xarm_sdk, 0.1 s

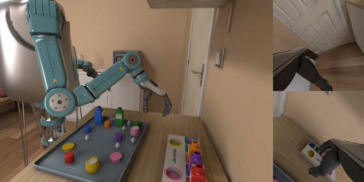R 419 -383 155, 0 0 -100, 81 -59 0, 57, tips 15 11 124, 21 83 126, 4 83 125. L 336 368 44, 0 0 -100, -100 0 0, 96, tips 15 12 123, 21 -106 124, 4 -106 125. Base. Camera 111 -915 419, 37 89 -28, 93 -38 2
right.set_servo_cartesian([418.9, -383.3, 155.2, 179.8, 0.0, 53.6])
right.set_gripper_position(507)
right.move_thumb(14.7, 10.5, 124.4)
right.move_index(21.2, 82.7, 125.6)
right.move_middle(3.9, 82.9, 125.3)
left.set_servo_cartesian([335.6, 368.4, 43.7, 180.0, 0.0, -90.0])
left.set_gripper_position(850)
left.move_thumb(15.2, 12.0, 123.1)
left.move_index(21.2, -105.6, 124.2)
left.move_middle(4.1, -106.2, 125.3)
base.move(0.0, 0.0, 0.0)

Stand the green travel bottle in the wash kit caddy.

right.set_servo_cartesian([395.6, -325.2, 156.2, 179.7, 0.1, 54.0])
right.set_gripper_position(508)
right.move_thumb(14.8, 10.1, 124.3)
right.move_index(21.2, 82.4, 125.5)
right.move_middle(4.0, 82.4, 125.3)
base.move(0.1, -0.1, 0.0)
